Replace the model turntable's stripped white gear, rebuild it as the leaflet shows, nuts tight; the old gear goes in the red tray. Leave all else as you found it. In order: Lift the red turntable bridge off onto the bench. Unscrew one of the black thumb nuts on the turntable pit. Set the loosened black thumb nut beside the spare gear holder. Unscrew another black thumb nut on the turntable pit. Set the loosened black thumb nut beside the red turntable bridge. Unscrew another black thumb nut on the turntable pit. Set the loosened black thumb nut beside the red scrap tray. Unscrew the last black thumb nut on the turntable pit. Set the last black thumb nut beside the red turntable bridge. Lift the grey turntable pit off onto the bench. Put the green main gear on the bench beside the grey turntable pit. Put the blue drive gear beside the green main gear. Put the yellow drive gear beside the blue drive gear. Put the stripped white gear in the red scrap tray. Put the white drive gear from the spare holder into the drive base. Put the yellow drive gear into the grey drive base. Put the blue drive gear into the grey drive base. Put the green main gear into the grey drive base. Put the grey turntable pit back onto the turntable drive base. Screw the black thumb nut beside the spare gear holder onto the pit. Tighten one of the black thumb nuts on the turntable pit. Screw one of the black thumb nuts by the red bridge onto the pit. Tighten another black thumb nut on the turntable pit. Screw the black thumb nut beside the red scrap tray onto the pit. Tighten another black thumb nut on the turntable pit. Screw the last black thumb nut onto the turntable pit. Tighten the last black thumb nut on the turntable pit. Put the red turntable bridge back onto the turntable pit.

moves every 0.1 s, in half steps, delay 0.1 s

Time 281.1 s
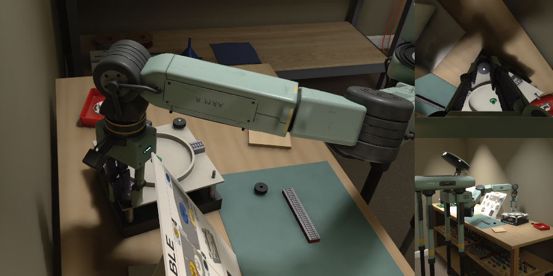C539 R475648393500600500417500556025e564596383

R500500500500608500500
R498500501500614500500
R500500500500612500500
R500500500500614500500
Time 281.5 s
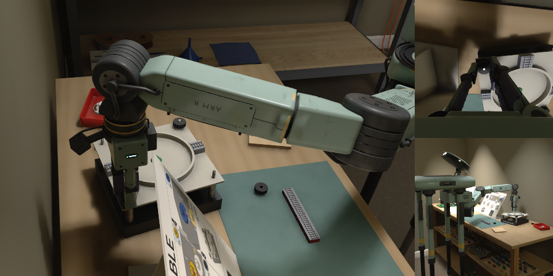C539 R475648394500600500477500597024e564599382

R501500502500614500500
R501500502500614500500
R501500502500614500500
R501500502500614500500
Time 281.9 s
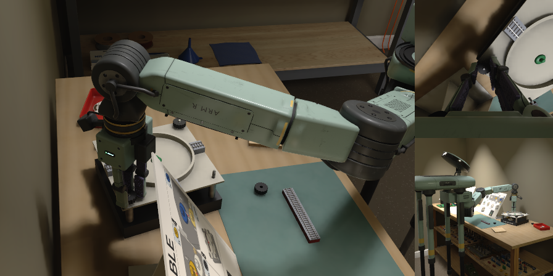C539 R475648394500600500554500584024e563602381

R501500502500614500500
R503500501500614500500
R503500501500616500500
R503500501500614500500
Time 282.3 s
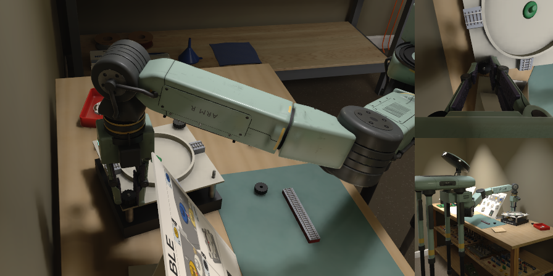C539 R475648394500600500598500519024e562604381

R503500501500614500500
R502500499500614500500
R502500499500612500500
R502500499500608500500
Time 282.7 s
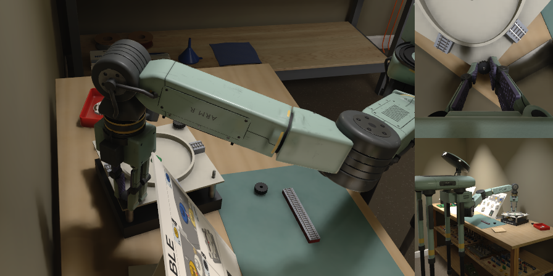C539 R475648394500600500582500443024e562607380

R502500499500572500500
hold
hold
R502498499502500499500
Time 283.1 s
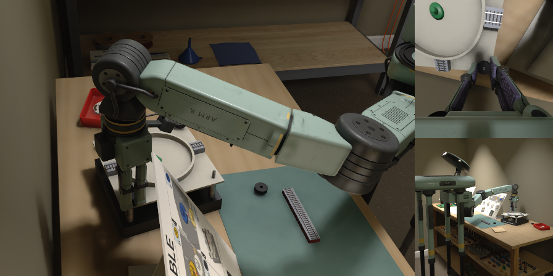C539 R475648394500600500552499415024e562608380

hold
hold
R502498499500488500510
R502498499500474500509
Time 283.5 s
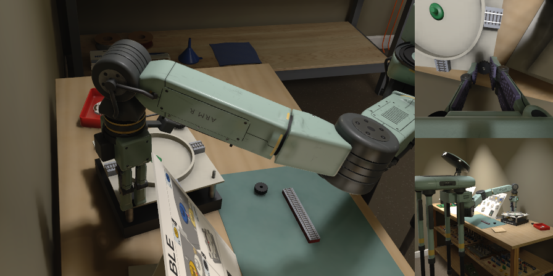C539 R475648394500600500552500415024e562608380

R502500499501440502500
R500500500501412502500
R498500501500394500500
R498500501502392499500
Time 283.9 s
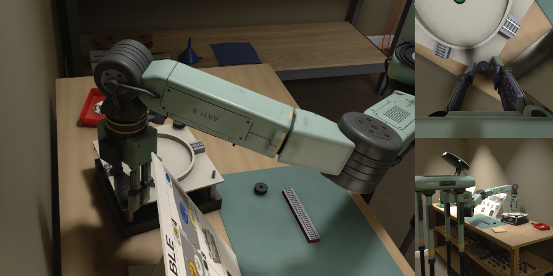C539 R475648394500600500585500447033e562607380

R498500501502390499500
R500500500500392500500
R500500500500392500500
R500500500500392500500
